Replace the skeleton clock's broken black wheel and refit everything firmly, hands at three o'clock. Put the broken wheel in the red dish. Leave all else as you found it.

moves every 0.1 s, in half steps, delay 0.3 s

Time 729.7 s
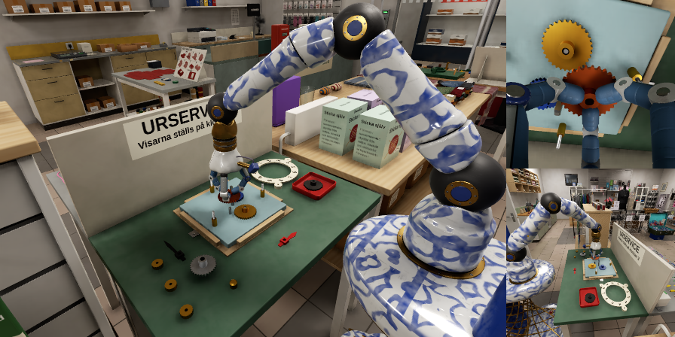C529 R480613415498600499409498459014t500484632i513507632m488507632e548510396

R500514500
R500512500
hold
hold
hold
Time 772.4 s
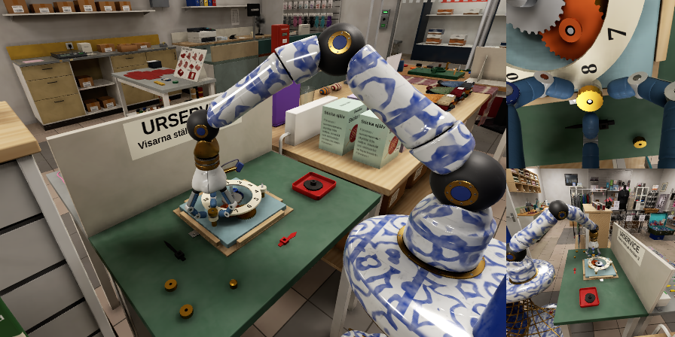C529 R470618402499600500519500402038t500473633i524513633m477513632e542518401

R500500500500408502500
R500500500500454502500
hold
hold
hold
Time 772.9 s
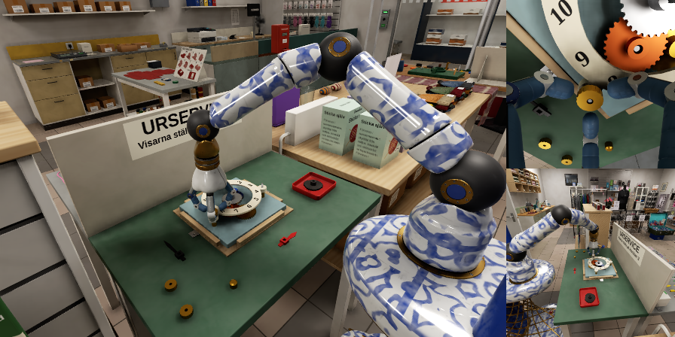C529 R470618402499600500594501466038t500473633i524513633m477513632e544523408

R500500500500498500500t500506500i495498500m504498500
R498502500500492498500
R498502502498492498500t500505500i495497500m504498500
Rt500503500i496497500m504498500
Rt500503500i497498500m504498500
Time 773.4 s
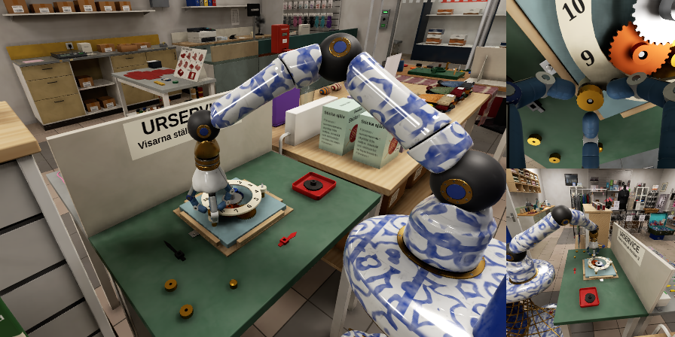C529 R470618402499600500596501473033t500476633i522513633m478513632e544523409

Rt500499499i498499499m502499499
R500500500502524500500t500503497i492496495m506496496
R500500500502566500500t500507495i488493491m511493492
R500500498500596500500t500506496i490494493m509494494
R498498498500608498500t500506497i489494493m510494493
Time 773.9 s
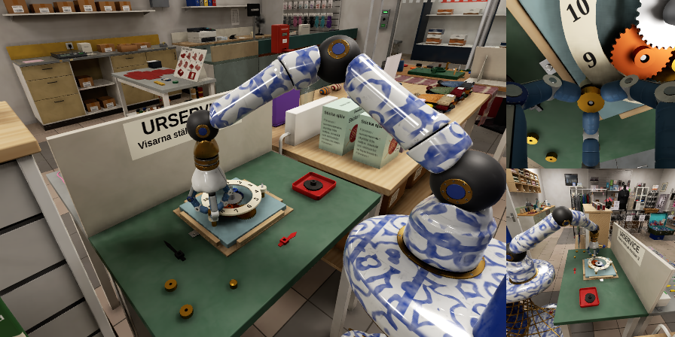C529 R470618403499600499597500475023t500481633i517510633m483510632e544524410

R498498500500610498500t500507496i487494492m511493492
R500498500500608500500t500508495i486494490m512492491
R500498500500608500500t500508495i485493490m513491491
R500498500500610498500i486494490m512492491
R500498500500608498500t500507496i486494491m511492492
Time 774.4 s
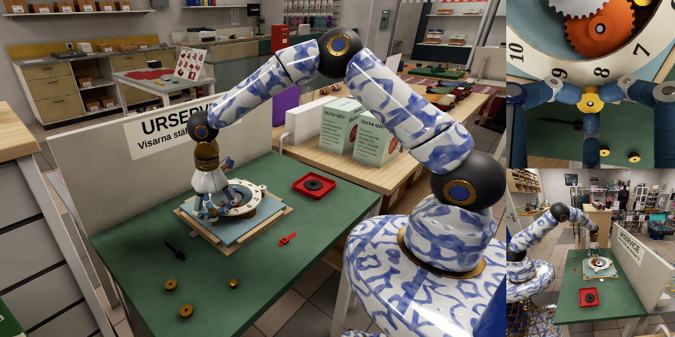C529 R470619402499600499548499412020t500482631i516508631m485510631e542520403

R500498502500608498500i487495492
R500496502500608498500t500506496
R500496502500608498500m510493493
R500498502500608500500i488496492
R500496502500610500500t500505497i489496493m509493494
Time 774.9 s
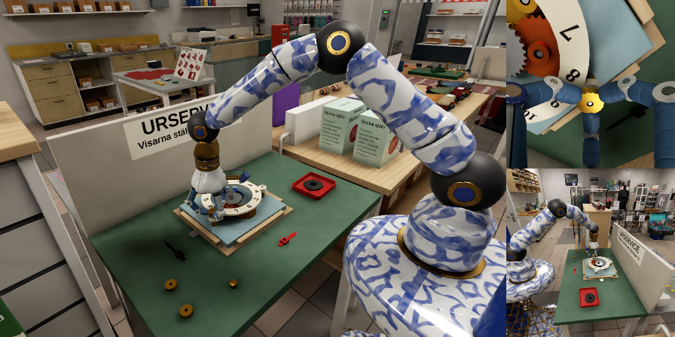C529 R470619402499600499442499418020t500482631i516508632m484510631e540517396

R500496502500610498500m509494494
R500496502500608498500
R500496502500608498500i490496494m508494494
R502496502500610500500t500505497
R502496502502610500500
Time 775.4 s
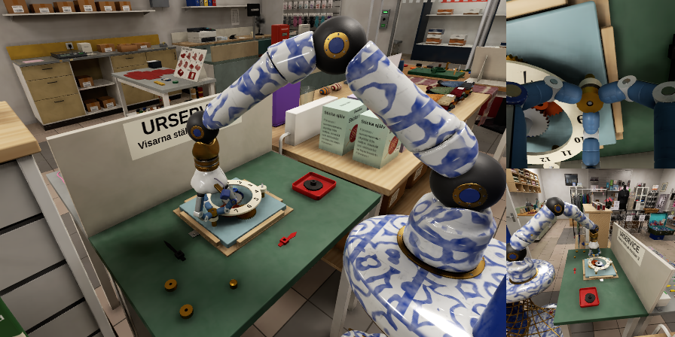C529 R470619402499600499400499506020t500482631i516508632m485510631e537515388

R502496502502608500500t500504497
R502496500500608500500m507495495
R502496500500608500500
R502496500500608500500i491496494
R502496500500608500500
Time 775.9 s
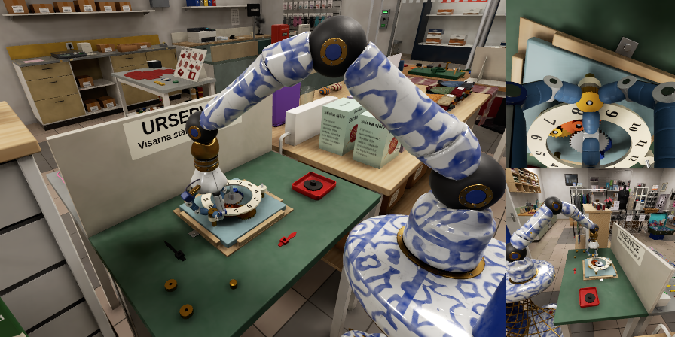C529 R470619402499600500443500582020t500481631i515509632m485509631e535514380

R500496498500608500500
R500496498500608500500
R500494498502608500500
R500496500502608500500
R500496500500608500500i493496495
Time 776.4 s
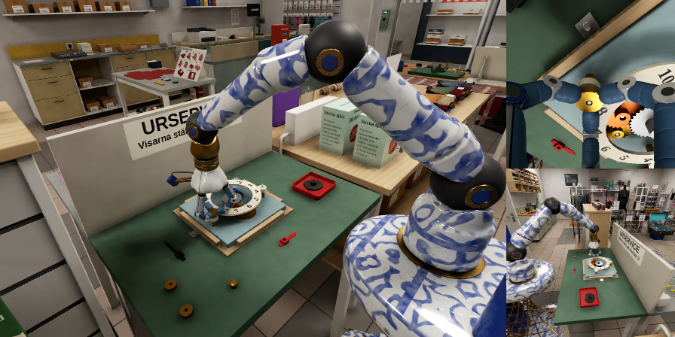C529 R470619403500600499549501587020t500481631i515509632m484509632e532515372

R500494498500608500500
R500494498502608500500
R500496498502608500500t500504498i493495495
R498496500500584502500
R498496500500542502500
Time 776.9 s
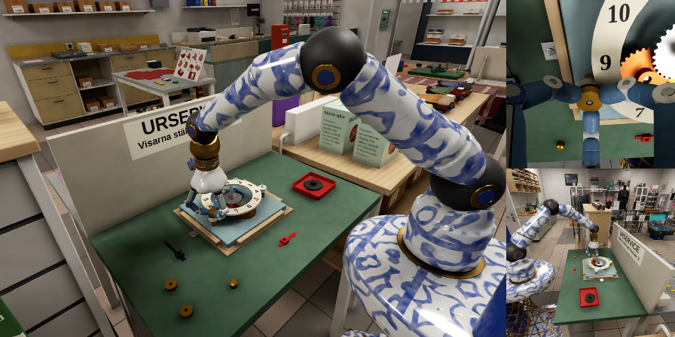C529 R470619402500600499600500505020t500481631i515509632m485510632e529518365

Ri493496495m506494495
hold
Rt500503498m505494495
R500500500500500500500
hold
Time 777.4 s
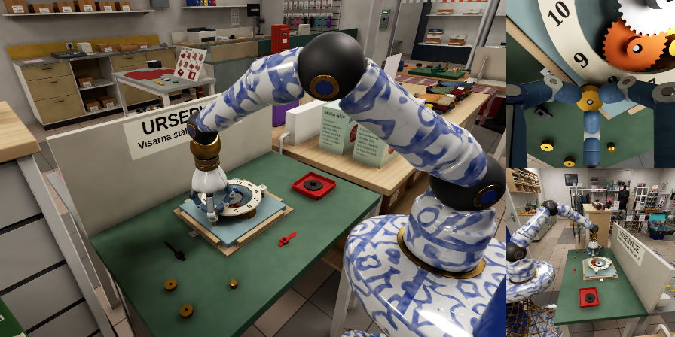C529 R470619402499600499590500457020t500482631i515509632m485510632e528519360

hold
hold
R498498500502492500500t500502499i496498497m503497497
R498496500502484498500t500501500i499500500m501499500
R498496500502470498500t500499500i501500500m499500500
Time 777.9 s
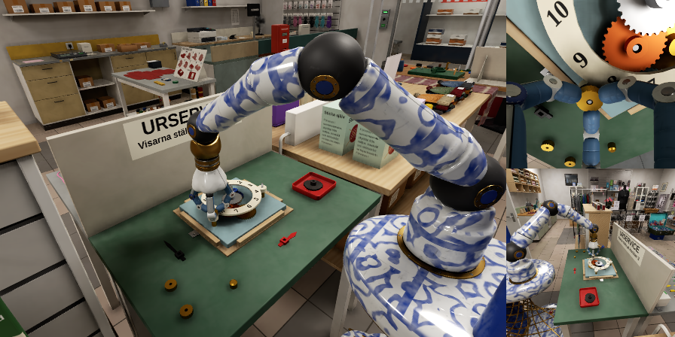C529 R470619402499600499590500457020t500481631i515509632m485510631e528519360

R500498500500452500500t500498500i501500500m499501500
R500500500500428500500t500497500i502500499m498501500
R500500502500410498500t500497500i502500499m498502500
R500500500500404498500t500494500i506503499m494503500
R500500500500404500500i506503500
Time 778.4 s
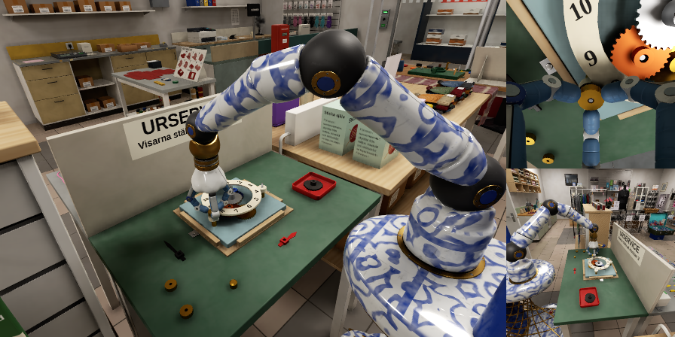C529 R470619402499600500599501483024t500480631i517511633m484510632e529518362

R502500500498402500500t500496501
R502500500498402498500i502501501m498501501
R500500502500402498500
R500500500500402500500
R500498500498402500500m499500500
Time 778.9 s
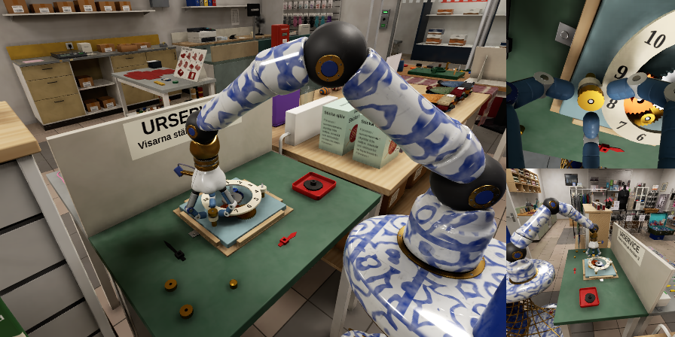C529 R470619402499600499574501567037t500473632i523513632m478513632e531516368

R500498500498408500500
R500500500500442500500
R500500500500480500500
hold
hold
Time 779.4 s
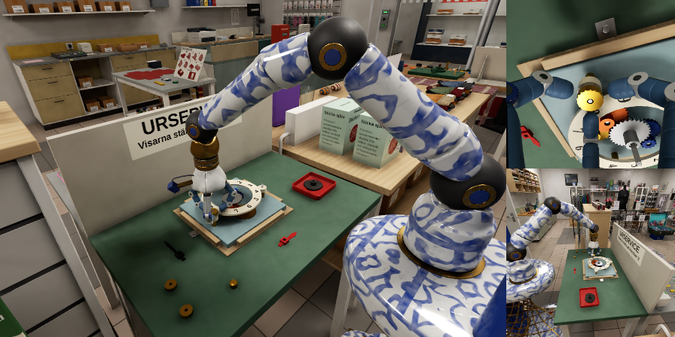C529 R470618402499600500497500600038t500473632i523514633m477514633e533515375

R502500502500496500500t500503500i498498500m502498500
R504502501498492500500t500505500i496497500m504497500
R502502500498494500500t500505500i496497500
Ri495498500m504498500
Rt500503500i495498500m504498500
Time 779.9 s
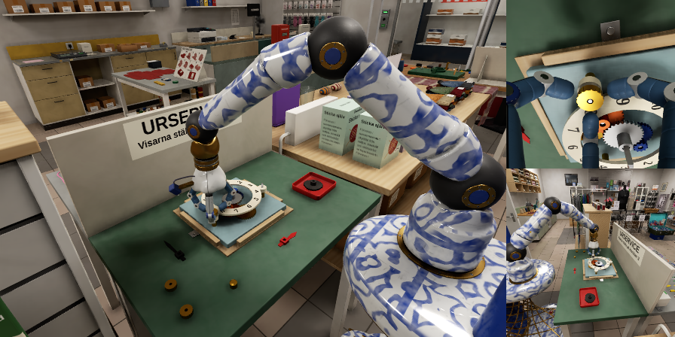C529 R470619402500600500491500600036t500474632i523513633m477513633e534515376

Rt500503500i495498500m504498500
Rt500503500i496497500m504498500
Rt500504500i500500499m504498500
Rt500502499i495497497m504498498
R500500500500506500500t500508494i486492490m512493491
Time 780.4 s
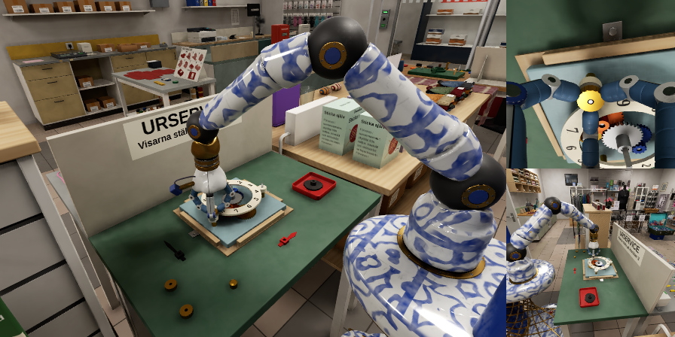C529 R470619402499600499490501599024t500480633i517510633m483510633e534515377

R500500502500540500500t500512491i481489486m517490486
R500498500500576500500t500511492m516491487
R500496500502594500500
R500496500502598500500t500513491i481489485m518490486
R500496500500598502500t500515490i479488482m520489483
R500496500500596502500t500516489i477487480m522488481
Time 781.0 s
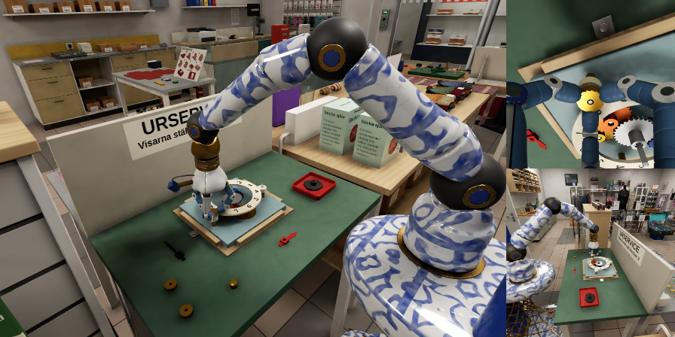C529 R470619402500600499518501598020t500481632i515509632m485508632e533515375

R500496502502592500500t500513491i480489484m518490485
R498494502502584498500i480490485
R498494502500574500500t500515489i478489482m519488483
R500494500500566500500t500516488i475489479m520486480
R500496500500556500500i475491479m520484480
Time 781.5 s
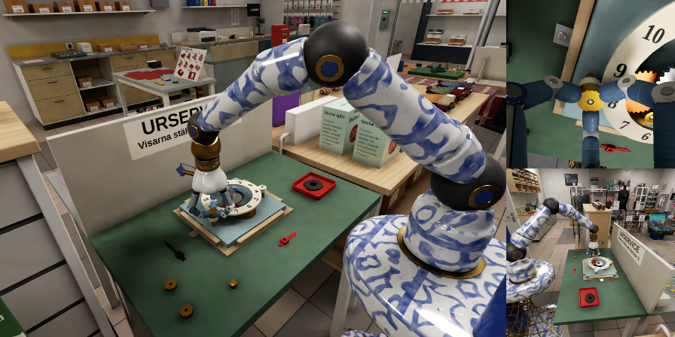C529 R470619402499600499588501548020t500481632i516508633m486509632e531516368

R500496500500546500500t500515489i473493479m519482480
R500494500500538500500i473494479m518481480
R500494500500534500500
R500494500500532502500i472495478m518480479
R500494500500530502500
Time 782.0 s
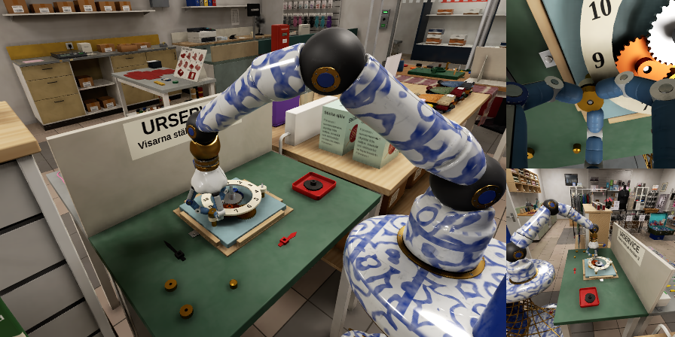C529 R470619402499600499600501496020t500482631i518504633m488513632e529518363

R500494500500530500500
R500494500500528500500i472496478m517478479
R500494500500518500500
Ri472498478m516476478
hold
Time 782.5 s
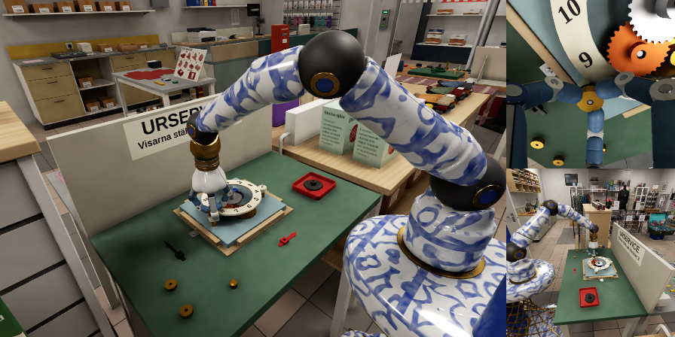C529 R470619402499600499594501467020t500482632i517504633m488514632e528519361

hold
R498494500502502502500t500508495i486495491m510486490
R498494500t500501499i502497501m501501500
Rt500500499i503497501m500502500
Rt500499500i504498501m499502500
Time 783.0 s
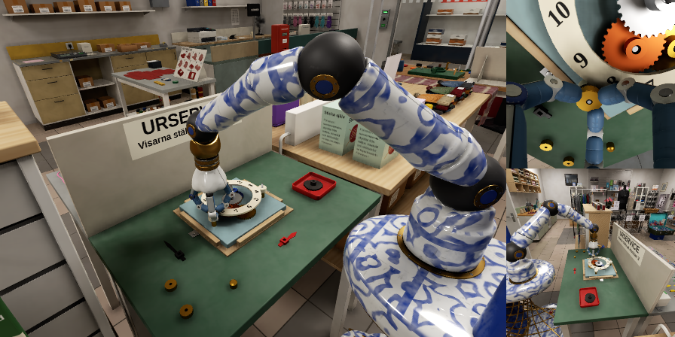C529 R470619402499600499591500458019t500481632i512511632m487513633e528519361

Rt500497500i503499500m497502500
Rt500496500i504499500
Rt500492500i511502499m491502499
R502496500t500491501i511505500m489501500
R502482500i507505500m490500500
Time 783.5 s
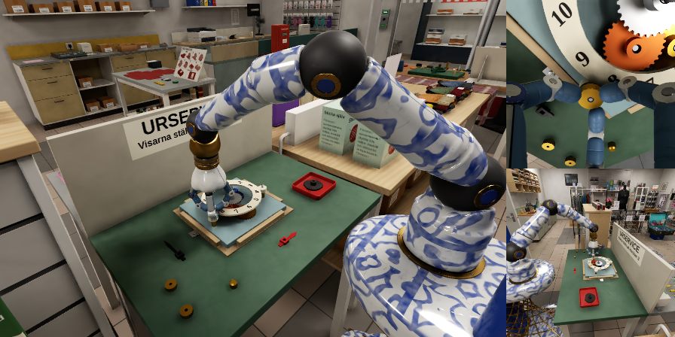C529 R470618402499600500590501457023t500480632i516509633m487515633e529518360

R500470500502496500500i502504500m494499500
R499470496502480500500
R498478486500460498500
R496486470500434498500
R494492454500414500500
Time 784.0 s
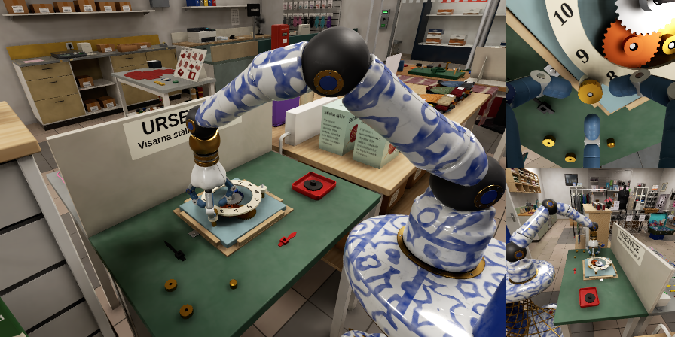C529 R470615402499600500591501458043t500470633i526514633m475516633e530517360

R494500440500402500500
R492506430500398498500
R490510427500398498500
R489514423500398498500
R491518420500396500500
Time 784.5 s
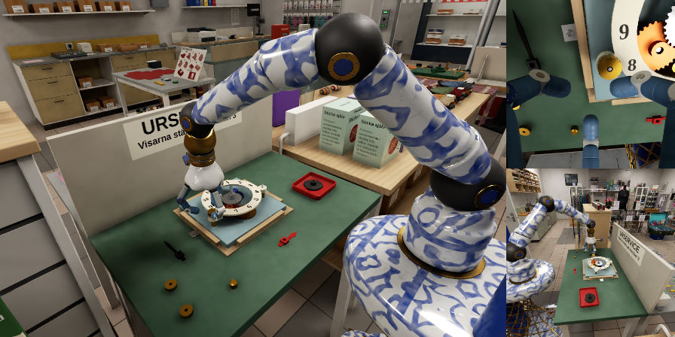C529 R469611395498600500599501512044t500470633i526515633m474515633e533513359

R491520420500396500500
R491520420500398500500
R491522420500398498500
R491526422500398498500
R490528425500396500500
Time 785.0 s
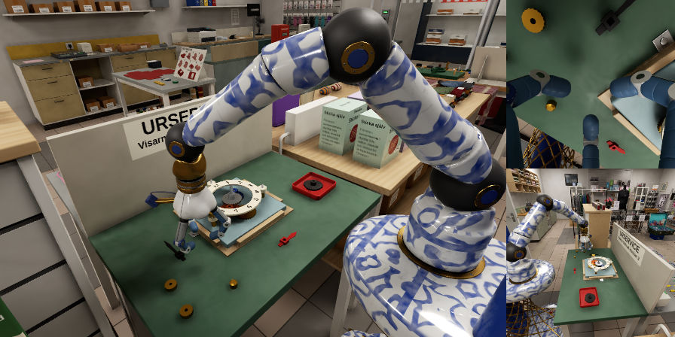C529 R466616372499600501538500592044t500470633i526515633m474515633e534512357

R490528427500398500500
R492528430500398498500
R494528440500404498500
R493528452498412500500
R496524470498434500500
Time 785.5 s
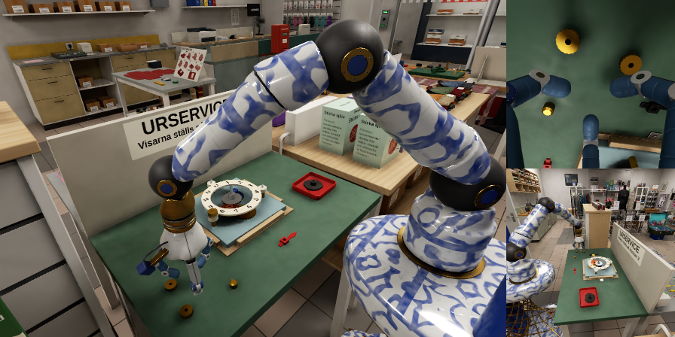C529 R464622351499600501446499584044t500470633i526515633m474515633e531516355

R500518488500458500500
R501508496500480500500
R500502500
hold
hold
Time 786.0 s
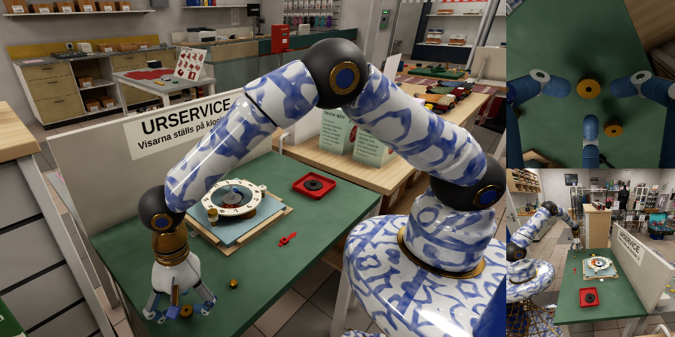C529 R462629341499600500405499530044t500470633i526515633m474515633e527521355

R502508502498500500500t500504500i497499500m502498500
R504518501t500506500i496498500m504497500
R504522501t500506500i496498500
R502518500t500504500i496497500m504498500
R500510500t500503500i496497500m504498500
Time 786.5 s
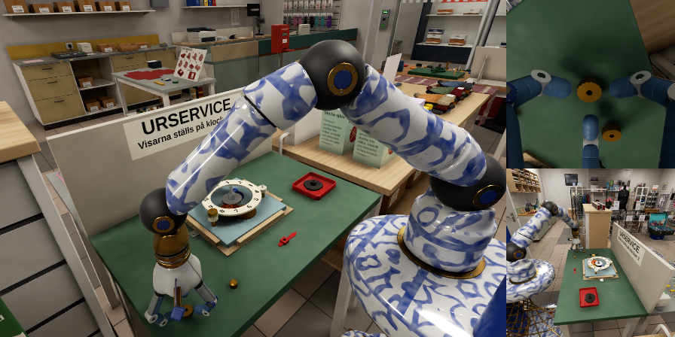C529 R463631341499600500404499527041t500472633i525514633m475515633e527521356

R500504500i496498500m504498500
Rt500503500i496498500m504498500
Rt500503500i496498500m504498500
Rt500504500i496498500m504497500
R500498500t500504500i496498500m504497500
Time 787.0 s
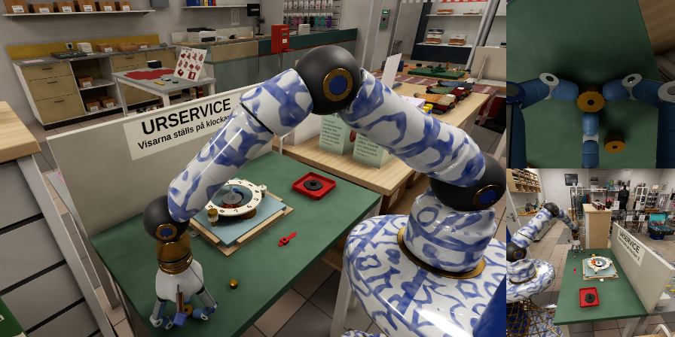C529 R463634341499600499404499527028t500478633i519511633m481511633e526523356

Rt500499499i499499499m501500499
R500498500t500503497i495497496m505497496
Rt500506495i490494493m510495493
R500494502t500509494i488493491m512493491
R500484502500494500500m511494492
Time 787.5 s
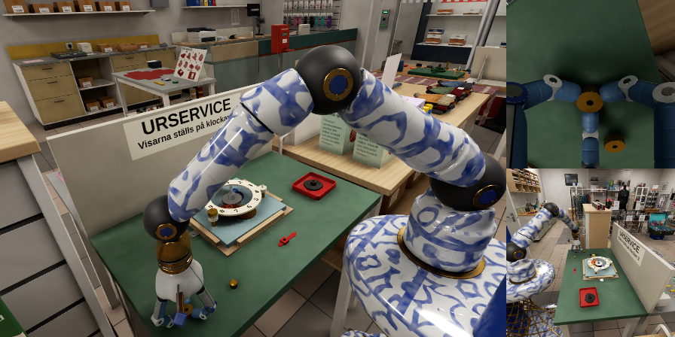C529 R463634341499600499404499527022t500481633i516509633m484509633e526523356

R501472506500484500500t500508496i489494493m510494494
R500458530500458500500m510494494
R500448559500432500500
R502448587500414500500i490493493
R502452605500408498500
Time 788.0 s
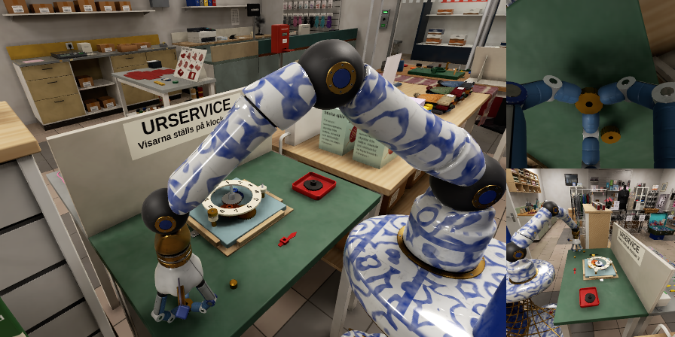C529 R463631341499600499402499522019t500481631i514508631m486509631e527521357

R502458615500408498500
R500464617500410500500
R502470619500412500500
R502474619500412500500
R502476619500414500500
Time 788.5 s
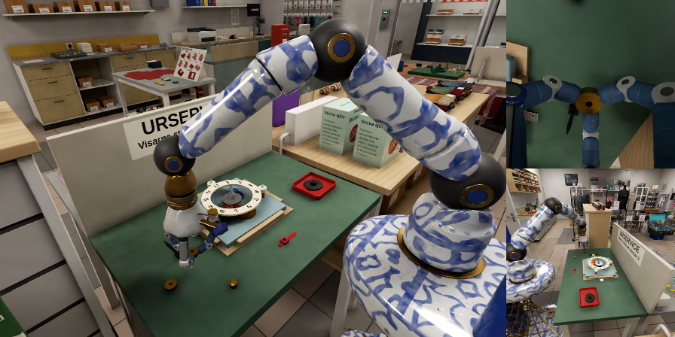C529 R463617368499600499419499442019t500481632i514508631m486508631e533515375

R502478619500414502500
R503480621500412502500
R503484621502412502500
R503488621502410502500
R502490619502408500500
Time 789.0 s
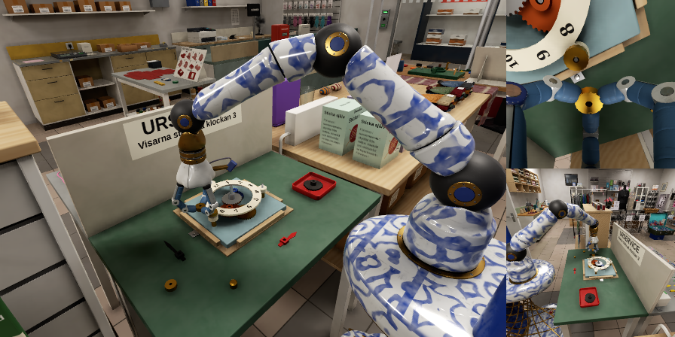C529 R464610400499600498486498401019t500481632i514508631m486508631e538518395

R502496619500404500500
R503502611500406502500
R502508587502418502500
R502512558502434502500t500509495m509493494
R500514530500452502500
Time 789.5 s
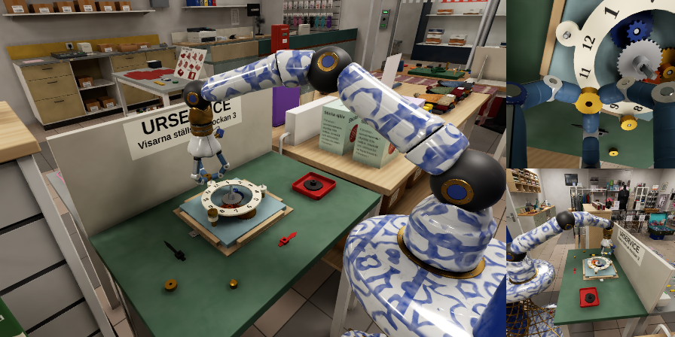C529 R464607432500600498566499425019t500481632i514508631m486508631e541530411

R500514514500466500500e508538527
R499508504502482500500e511532525
Re508514511
Ri491492494
hold
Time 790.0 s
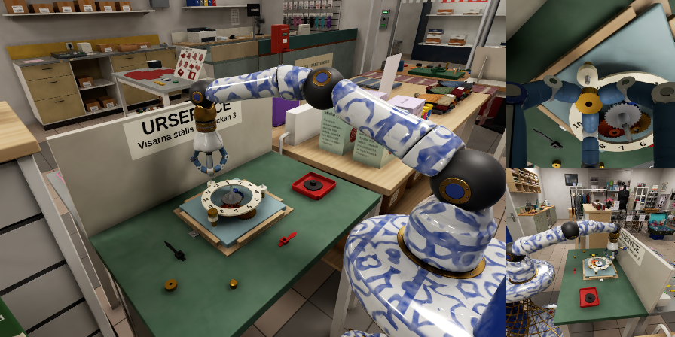C529 R464611444500600498593500464019t500481632i514508631m485508631e540541418

R500502500500500502500
R498512498
R497520496501500504500
R497522496
R500516500
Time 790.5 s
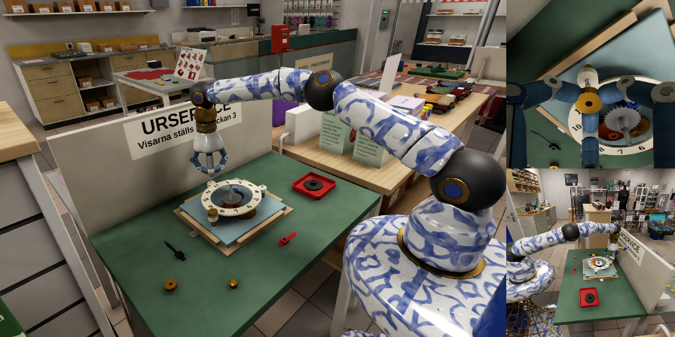C529 R464611444499600499594501465019t500481632i515508632m485508631e541543420

R500514500
R500510500
R500506500
hold
hold
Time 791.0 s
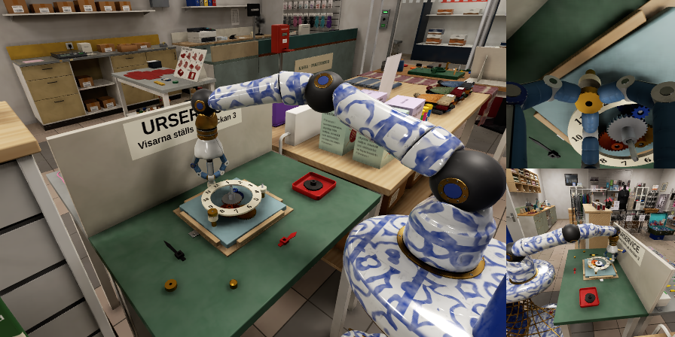C529 R463616443497600500594502465019t500481632i515508632m485508631e542544421

hold
R500502498
R500510498
R500512500500512500500
R500508500500534500500
R500504498500562500500
R500502500498586500500
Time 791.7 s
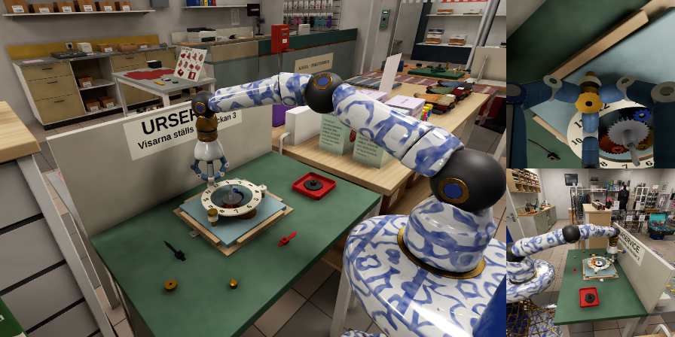C529 R463618443497600500594503465019t500481632i515508632m486508631e542545421

R500502500498600498500
R500502500498604498500
R500502500498604500500
R502502500498604500500m508492494
R502502500496604501500
